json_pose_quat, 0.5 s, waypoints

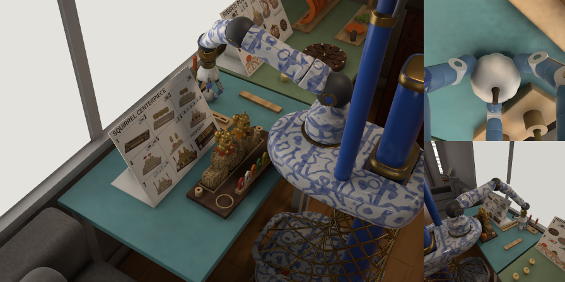R 604 -126 24, 0 0 -100, 99 11 0, 43, tips 0 -29 146, 26 15 146, -26 15 146. Base. Camera -292 1207 1320, 40 -60 -70, -84 -55 -1
{"arm": {"position": [0.604, -0.126, 0.024], "rotation": [0.000, -0.667, -0.745, 0.001], "gripper": 0.043, "thumb": [0.000, -0.029, 0.146], "index": [0.026, 0.015, 0.146], "middle": [-0.026, 0.015, 0.146]}, "base": [0.000, 0.000, 0.000]}

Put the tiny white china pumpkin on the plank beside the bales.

{"arm": {"position": [0.604, -0.127, 0.037], "rotation": [-0.001, -0.663, -0.748, 0.002], "gripper": 0.028, "thumb": [0.000, -0.015, 0.141], "index": [0.008, 0.004, 0.138], "middle": [-0.008, 0.005, 0.138]}}
